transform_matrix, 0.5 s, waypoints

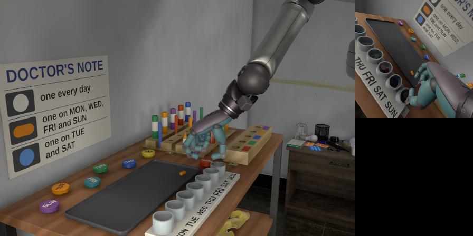R 454 -69 46, 0 0 -100, 99 15 0, 18, tips 17 24 107, 17 70 108, 6 44 74, -10 40 65, -22 40 59. Base. Camera 320 747 362, 24 -94 -24, -97 -25 0
matrix: -0.153 0.988 -0.004 0.454 0.988 0.153 -0.004 -0.069 -0.003 -0.004 -1.000 0.046; gripper: 0.018; thumb: 0.017 0.024 0.107; index: 0.017 0.070 0.108; middle: 0.006 0.044 0.074; ring: -0.010 0.040 0.065; little: -0.022 0.040 0.059
base: 0.000 0.000 0.000

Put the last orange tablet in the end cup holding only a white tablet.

matrix: -0.719 0.695 -0.001 0.501 0.695 0.719 -0.001 -0.063 0.000 -0.002 -1.000 0.030; thumb: 0.018 0.024 0.107; index: 0.016 0.069 0.108; ring: -0.010 0.040 0.066; little: -0.021 0.039 0.060
